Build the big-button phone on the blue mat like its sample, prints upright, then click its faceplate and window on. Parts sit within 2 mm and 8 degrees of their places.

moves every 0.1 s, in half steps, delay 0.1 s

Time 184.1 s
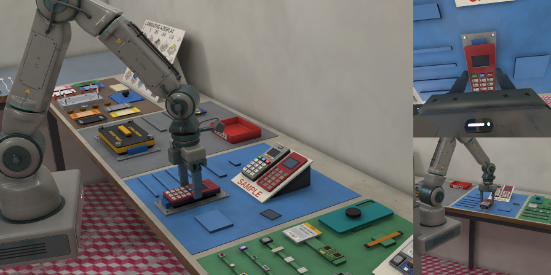C522 R481654546500600500546500411064e418534557

R509484504
R514492507500500500473
R512498507
R507502504
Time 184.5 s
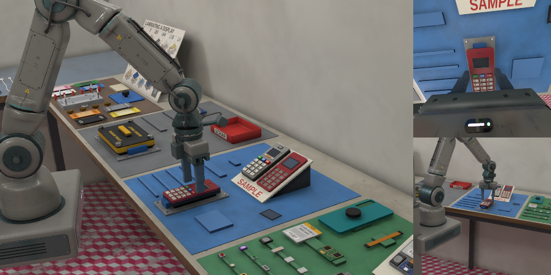C522 R483651547501600500546500411044e418534557

R505504503
R502506501
hold
hold
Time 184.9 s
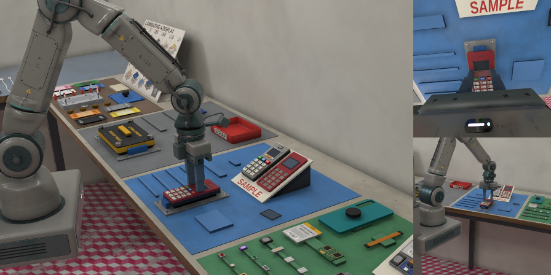C522 R484652548501600500546500411037e419535558

hold
R500506500
R500512500
R500514500
R500518498
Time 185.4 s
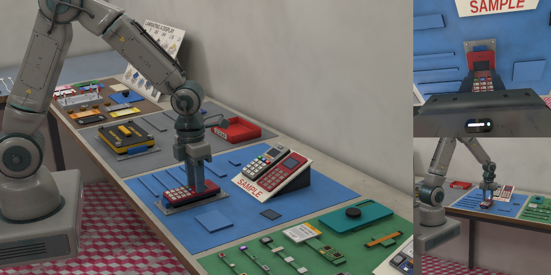C522 R484652548501600500546500411037e419535558

R500526498
R500530498
R500530500
R500530500499500502500
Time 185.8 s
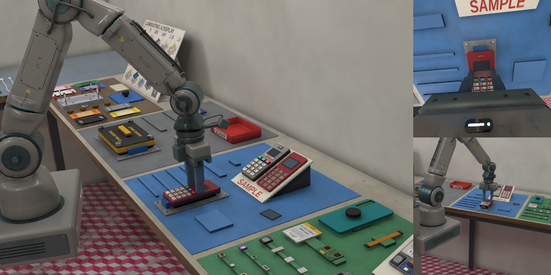C522 R484653548501600500546500411037e420535558

hold
hold
R500514500
R500498500
